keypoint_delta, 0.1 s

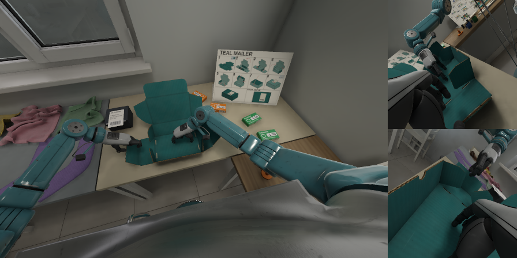R -61 600 334, -1 100 1, -100 -1 -8, 53, tips 16 -1 124, 15 90 126, 6 44 70. L -290 555 268, 12 99 4, -97 13 -22, 32, tips 17 -15 107, 16 -80 110, 6 -44 74. Base. Head -13 56. Camera 617, 0 82 57, 100 0 0

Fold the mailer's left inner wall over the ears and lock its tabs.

R502516500489500497519502499t499508501i500497500m500500501 L520497506507500499498500497t499496499i500500500m500500500 B500500500
